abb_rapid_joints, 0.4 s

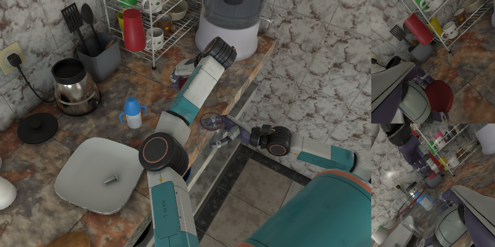R joints 64 48 -71 110 -108 10 -99, 543 23 105, -10 98 -17, 99 11 0, 74, tips 15 4 123, 21 96 121, 4 91 123, -12 93 120, -29 90 104. L joints 95 4 -63 53 35 -104 74, 711 50 164, 0 0 -100, -77 -64 0, 62, tips 16 -8 123, 21 -86 123, 4 -85 123, -12 -78 120, -27 -80 107. Torso joints 345. Camera 3 248 886, 60 -16 -79, -22 -97 4
T_ROB_R: MoveAbsJ [64.1,48.2,-70.6,110.4,-107.7,10.5,-98.9], vmax, fine, tool0;
T_ROB_R: g_MoveTo 73.7;
T_ROB_R: Set_thumb [15.3,4.4,123.2];
T_ROB_R: Set_index [21.1,95.6,121.2];
T_ROB_R: Set_middle [3.8,90.7,123.1];
T_ROB_R: Set_ring [-12.5,92.9,120.4];
T_ROB_R: Set_little [-28.6,90.1,103.9];
T_ROB_L: MoveAbsJ [95.0,3.6,-63.4,52.9,35.0,-104.0,74.1], vmax, fine, tool0;
T_ROB_L: g_MoveTo 62.5;
T_ROB_L: Set_thumb [15.6,-8.2,123.3];
T_ROB_L: Set_index [21.2,-86.1,122.7];
T_ROB_L: Set_middle [3.8,-85.2,122.8];
T_ROB_L: Set_ring [-12.3,-78.4,119.6];
T_ROB_L: Set_little [-27.1,-79.6,106.7];
Set_torso [345.2];

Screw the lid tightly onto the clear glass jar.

T_ROB_R: MoveAbsJ [52.7,33.0,-56.6,105.6,-135.8,22.8,-82.9], vmax, fine, tool0;
T_ROB_R: g_MoveTo 58.7;
T_ROB_R: Set_thumb [14.8,53.3,107.2];
T_ROB_R: Set_index [21.6,78.7,123.1];
T_ROB_R: Set_middle [4.2,71.8,121.0];
T_ROB_R: Set_ring [-12.1,85.1,121.1];
T_ROB_R: Set_little [-27.4,80.9,106.0];
T_ROB_L: MoveAbsJ [104.6,-2.7,-73.4,39.8,44.1,-115.0,93.7], vmax, fine, tool0;
T_ROB_L: g_MoveTo 47.6;
T_ROB_L: Set_thumb [17.6,-53.2,108.3];
T_ROB_L: Set_index [20.2,-54.9,118.8];
T_ROB_L: Set_middle [4.7,-67.9,119.5];
T_ROB_L: Set_ring [-12.2,-77.7,119.6];
T_ROB_L: Set_little [-27.2,-80.3,106.7];
